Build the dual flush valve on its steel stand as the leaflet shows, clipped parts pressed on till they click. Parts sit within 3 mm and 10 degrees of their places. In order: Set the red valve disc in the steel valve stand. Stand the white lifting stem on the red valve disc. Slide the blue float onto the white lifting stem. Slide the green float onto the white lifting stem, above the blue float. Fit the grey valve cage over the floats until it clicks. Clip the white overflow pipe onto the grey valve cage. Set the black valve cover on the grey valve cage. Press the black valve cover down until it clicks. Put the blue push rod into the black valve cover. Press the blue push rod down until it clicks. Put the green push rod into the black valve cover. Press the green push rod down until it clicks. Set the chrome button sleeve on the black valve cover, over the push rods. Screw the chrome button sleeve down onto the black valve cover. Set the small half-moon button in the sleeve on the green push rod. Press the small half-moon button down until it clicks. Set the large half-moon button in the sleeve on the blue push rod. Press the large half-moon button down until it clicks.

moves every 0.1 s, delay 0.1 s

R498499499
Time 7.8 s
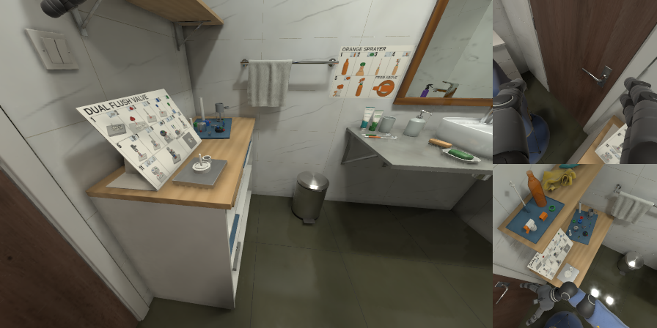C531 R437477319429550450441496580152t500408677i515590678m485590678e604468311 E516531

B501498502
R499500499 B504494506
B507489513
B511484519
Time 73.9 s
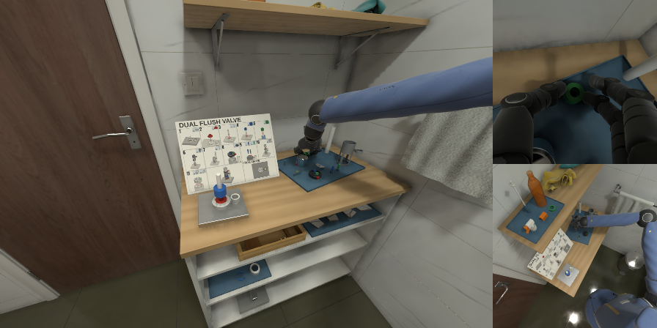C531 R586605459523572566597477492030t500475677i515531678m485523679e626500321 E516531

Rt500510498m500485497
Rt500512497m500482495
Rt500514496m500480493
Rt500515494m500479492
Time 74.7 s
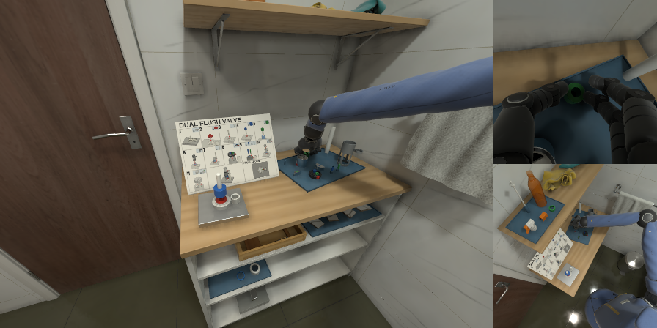C531 R586605459523572566597477492027t500478676i515531678m485524680e626500321 E516531

R497476497
R489469487500499500500
R480469477500498500500e499480488
R473471470500497500500e499478487
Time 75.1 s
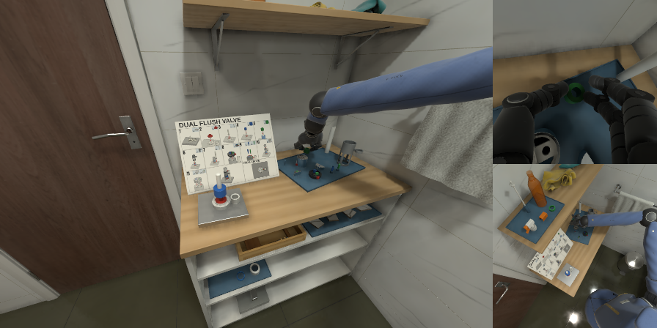C531 R582594454522572566597477493027t500478676i515531678m485524680e626492316 E516531

R469473467500497500500e499479487
R469473466500497500500
R469474465499497500500
R468474465499497500500
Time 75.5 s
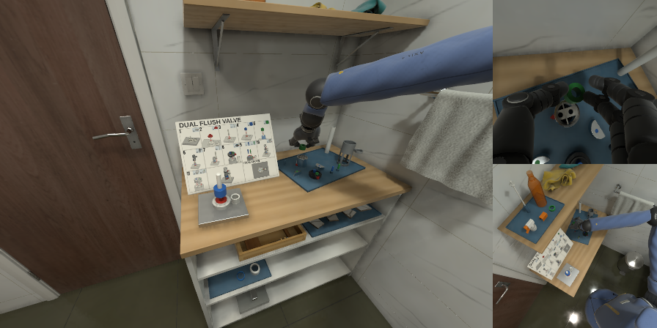C531 R569583440518571568597477498027t500479676i515531678m485524680e626483310 E516531

R468473465500497501500
R467475465500496501500e497481486
R466477465499496500500e494481487
R463481466499495500500e491484491
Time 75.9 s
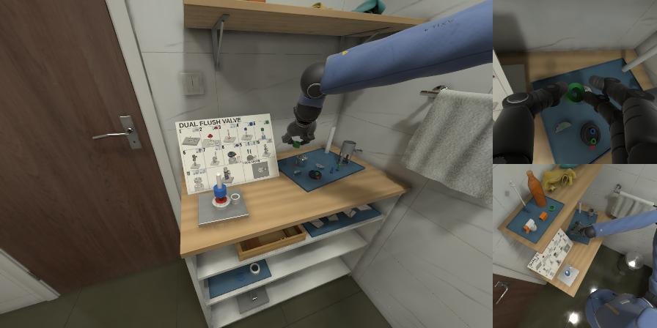C531 R556572425514571569597478503027t500479676i515531678m485524680e624474304 E516531

R460486467499495500500e490486494
R459491468499494500500e488488497
R457494468499494500500e487490499
R456496469499494500500e486491500
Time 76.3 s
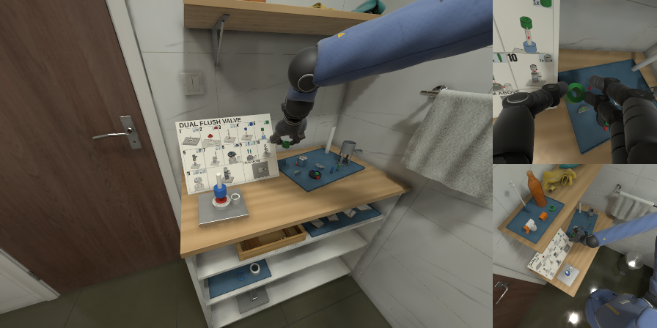C531 R539568411509571570597478511027t500479676i515531678m485524680e618467301 E516531

R456496469499493500500e484491501
R456496469500493500500e484490500
R457495469500493500500e483490500
R457496469499493500500e482491501
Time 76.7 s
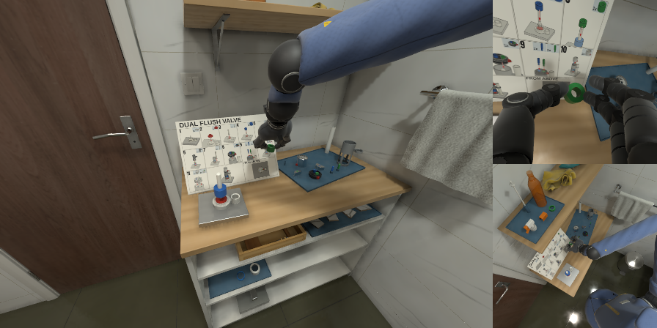C531 R520567398502571570595477520027t500479676i515531678m485524680e610461301 E516531

R457495469499494500500e481491502
R458496468500494500500e480491501
R459496467500494500500e479490500
R460496466499494500500e478489499
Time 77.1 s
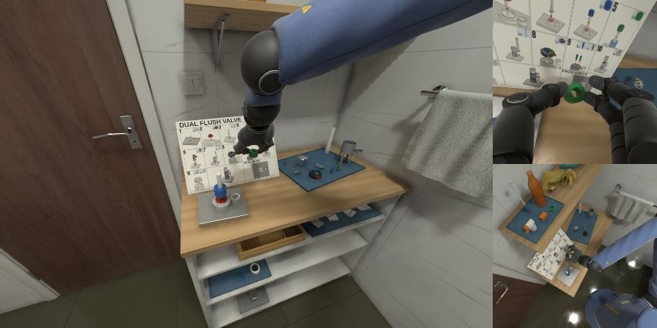C531 R502565385496571570593477529027t500479676i515531678m485524680e600456301 E516531

R461497465499494500500e477489498
R461497465500494499500e476490498
R461497465500494499500e474490497
R465497469500495499500e477490497
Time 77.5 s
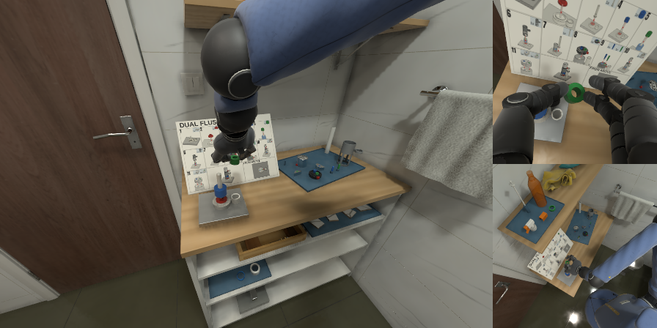C531 R485564370490571569590476537026t500479676i515531678m485524680e587450299 E516531

R471499473499495500500e481493498
R481504482e488498502
R491508492500498500500
R496507497
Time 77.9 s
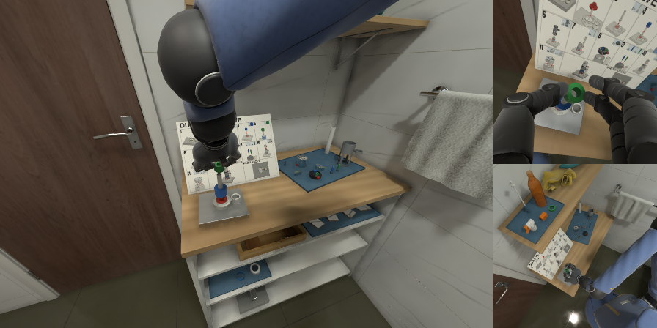C531 R477566362487571569588476541026t500479676i515531678m485524680e580449299 E516531

hold
hold
hold
R498500499
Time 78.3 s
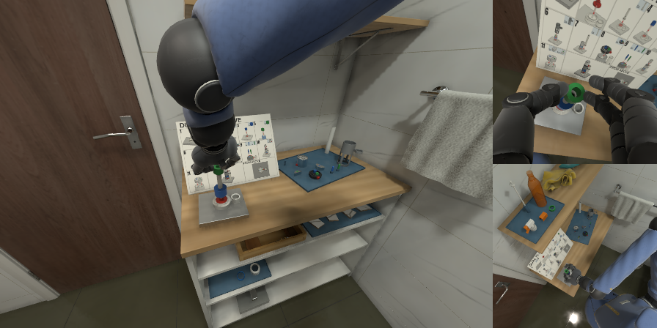C531 R477567362487572569588476542026t500479676i515531678m485524680e580449300 E516531

R498502499500500499500
R498504499
R498504499501500499500
R499504499
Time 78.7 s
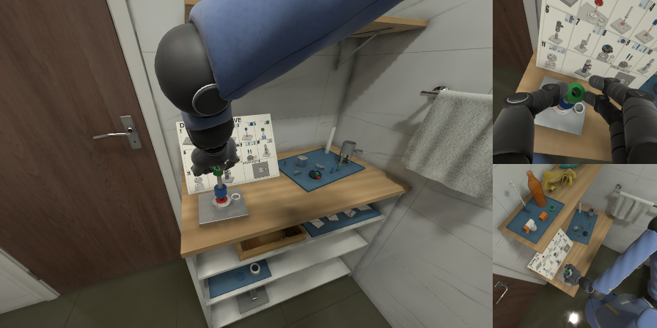C531 R476569362488571569587475542026t500479676i515531678m485524680e578449300 E516531

R499503499
R499502499
R499502499
R499504499
